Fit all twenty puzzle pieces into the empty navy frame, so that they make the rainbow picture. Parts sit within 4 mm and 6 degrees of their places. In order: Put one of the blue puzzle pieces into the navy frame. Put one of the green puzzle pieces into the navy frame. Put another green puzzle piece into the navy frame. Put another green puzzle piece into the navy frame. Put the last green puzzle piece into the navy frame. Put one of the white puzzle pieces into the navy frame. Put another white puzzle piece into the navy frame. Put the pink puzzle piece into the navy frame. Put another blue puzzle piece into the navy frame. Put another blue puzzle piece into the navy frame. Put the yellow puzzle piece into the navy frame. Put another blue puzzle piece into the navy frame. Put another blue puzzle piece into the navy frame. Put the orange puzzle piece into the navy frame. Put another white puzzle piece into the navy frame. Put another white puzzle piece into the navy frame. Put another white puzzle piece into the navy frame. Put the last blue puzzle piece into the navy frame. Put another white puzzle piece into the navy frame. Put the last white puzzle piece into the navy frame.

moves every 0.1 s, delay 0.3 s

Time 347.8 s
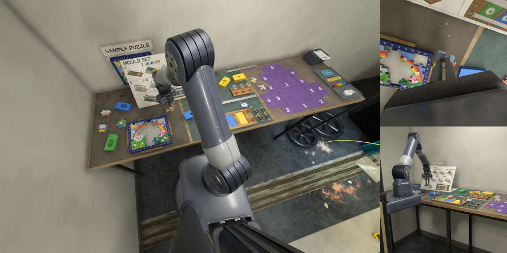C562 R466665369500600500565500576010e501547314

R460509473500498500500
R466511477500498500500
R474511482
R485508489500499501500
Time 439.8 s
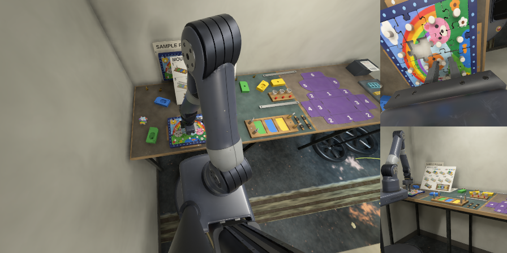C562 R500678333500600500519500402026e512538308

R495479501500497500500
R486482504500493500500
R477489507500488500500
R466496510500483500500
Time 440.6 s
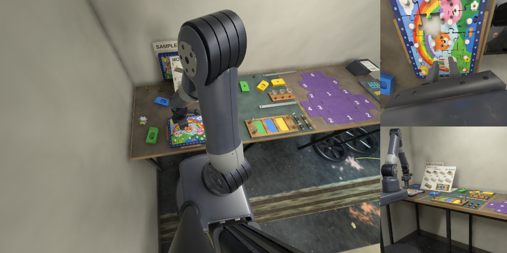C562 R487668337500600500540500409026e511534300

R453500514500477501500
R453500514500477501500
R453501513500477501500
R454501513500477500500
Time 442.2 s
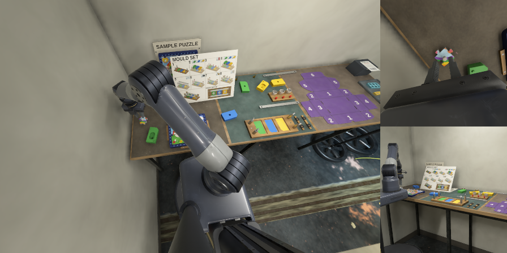C562 R423672357500600500600500493026e477563310

R502500499
hold
R502500499
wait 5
R502503497
R502507495
R501515495
R501520496
R501517497
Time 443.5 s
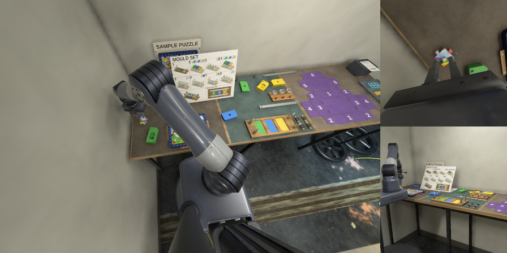C562 R423672357500600500600500493026e477562310

R501510498
R501504499
hold
hold
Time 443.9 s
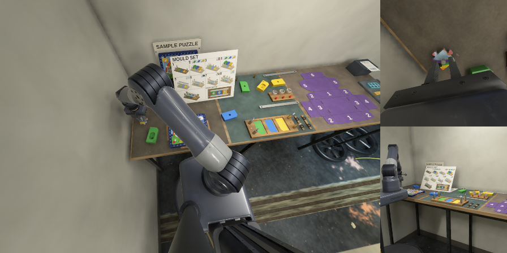C562 R423679355500600500600500493026e475566311

R501500499500500500480
hold
hold
hold
hold
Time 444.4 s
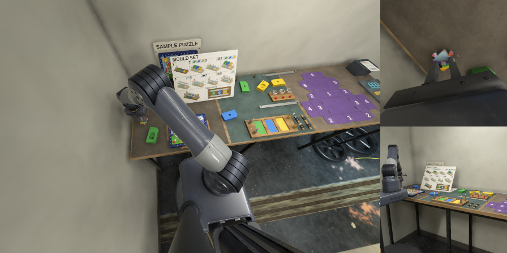C562 R423680355500600500600500493026e475566311

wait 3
R502494499
R502487499
R503474499500498500500
R505465498500495500500
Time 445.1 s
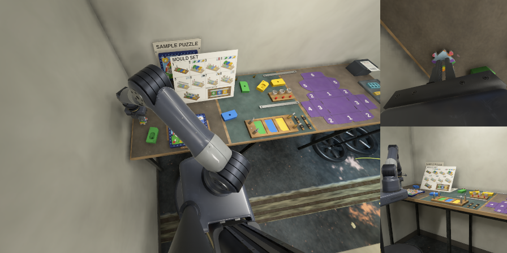C562 R423680355500600500600500493010e475566311

R513469497500489500500
R521482496500482500500
R529492496500474500500
R535498495499467500500
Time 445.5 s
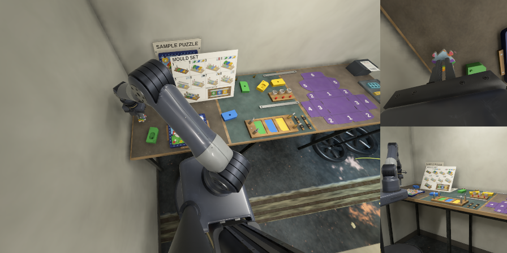C562 R424670355500600500600500497010e478560309

R538500495499464500500
R539500495500463500500
R539500494500463500500
R539501494500463499500
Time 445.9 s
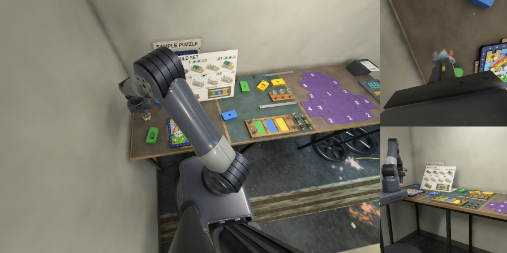C562 R436665354500600500594500534010e486552307

R539501494500463499500
R539500494500463500500
R539500495499463500500
R539500495499463500500
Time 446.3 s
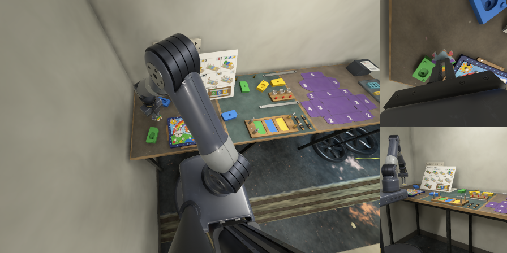C562 R452665352500600500562500579010e494545306

R539500494500463500500
R538500494500463500500
R538501494500463500500
R538501495500463500500
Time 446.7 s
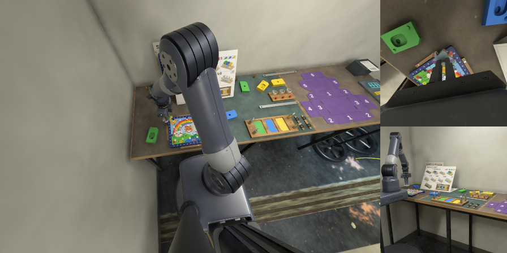C562 R469665350500600499510501599010e503540305

R539501495500462500500
R539503494500462499500
R537506494500464499500
R536510495500465500500
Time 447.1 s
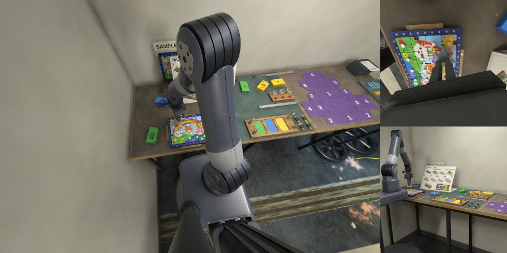C562 R486665348499600500456500590010e512536303

R530512496500470500500
R523511496500477500500
R514508497500486500500
R508504498500493500500
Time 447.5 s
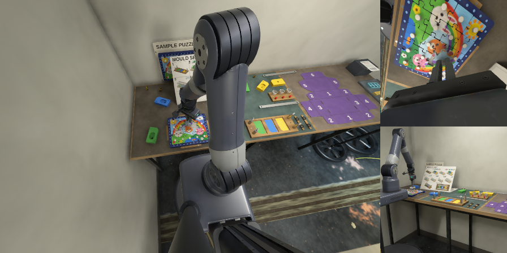C562 R502668346500600500415500553010e519534304

hold
hold
R500501499
hold
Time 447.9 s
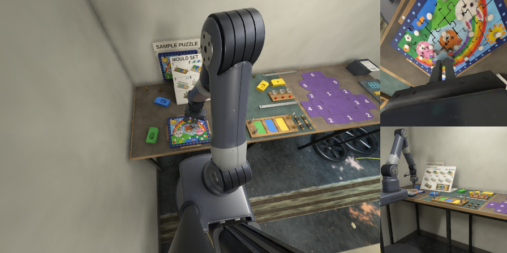C562 R509671346500600500405500531010e521535307

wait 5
R499501499
hold
hold
R501500498
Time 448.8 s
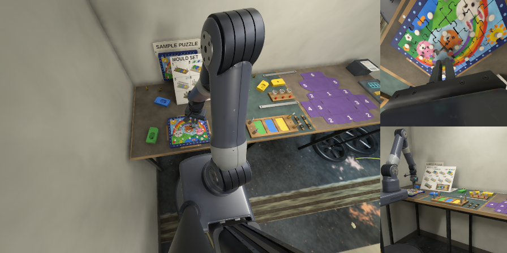C562 R509671346500600500405500531010e521535307

hold
hold
hold
hold
R500502499
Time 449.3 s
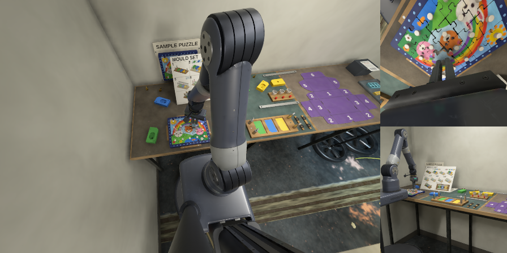C562 R509671345500600500405500531010e521535307

R500504500500499500500
R501508500
R501511499
R500511499
R500509499
R501507499
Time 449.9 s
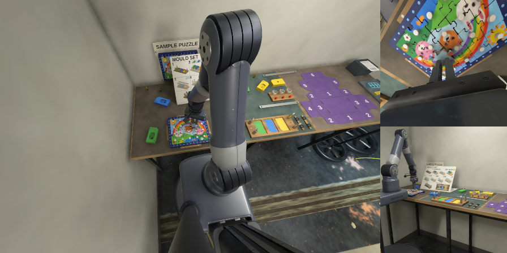C562 R509673346500600499405500530010e521536309

R501506499
R500505499
R500503499
hold
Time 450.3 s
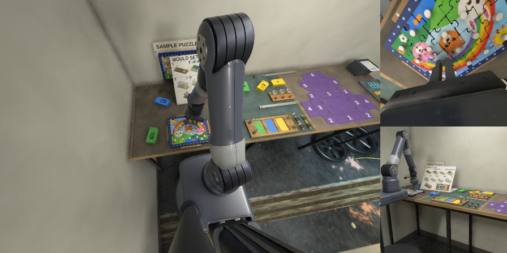C562 R509677346500600500405500530010e519539312

hold
R501501499500500500515
hold
hold
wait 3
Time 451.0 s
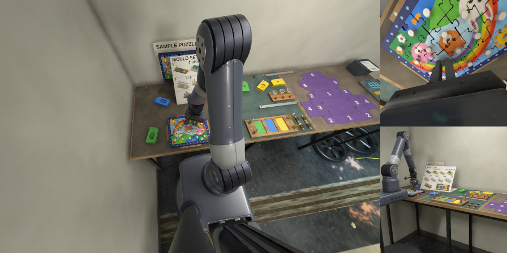C562 R509678346500600499405500530010e519540313

hold
hold
hold
hold
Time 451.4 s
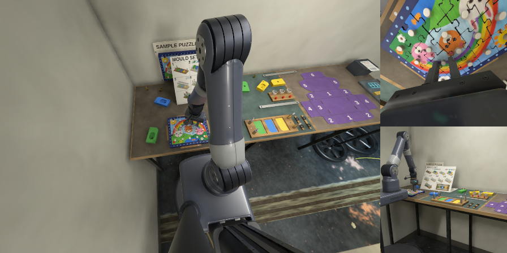C562 R509678346500600499405500530025e519540313

R500495499
R500488499
R501477497
R501468496
R500463493
R500461490500500500540
R500461488500500500540
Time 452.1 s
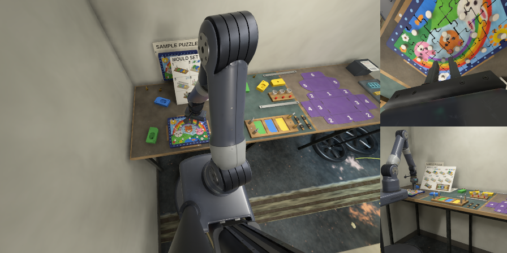C562 R509673345500600499405500530025e521536308

R500461489500500500540
R500461492500500500540
R500464495500500500540
R500474498500500500540
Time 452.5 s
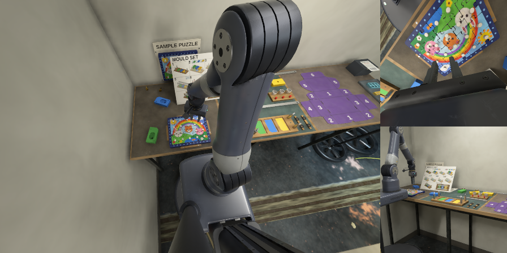C562 R509655342500600500405500530035e526527291

R501485499500500500538
R501494499
hold
hold
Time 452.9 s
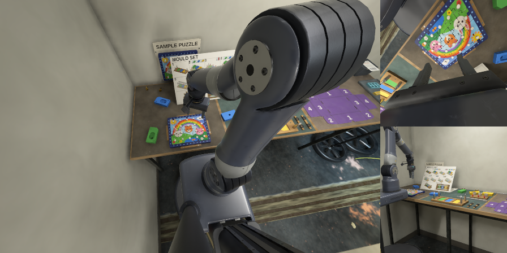C562 R509640340500600500405500530071e531524277

hold
hold
hold
hold
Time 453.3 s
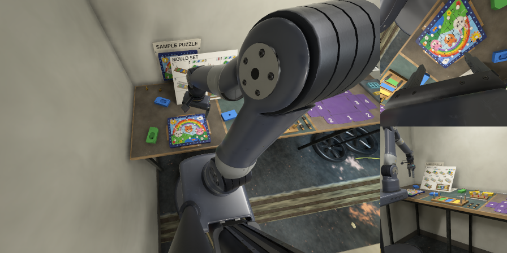C562 R509638340500600500405500530100e531523276

hold
hold
hold
hold
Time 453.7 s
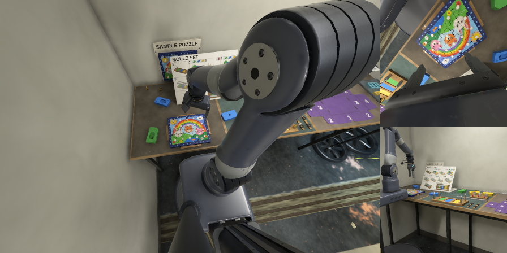C562 R509638340500600500405500530100e531523276

hold
hold
hold
hold
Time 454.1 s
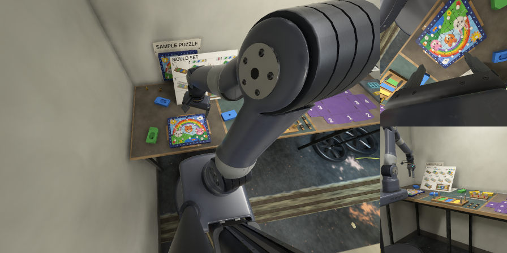C562 R509638340500600500405500530100e531523276

done
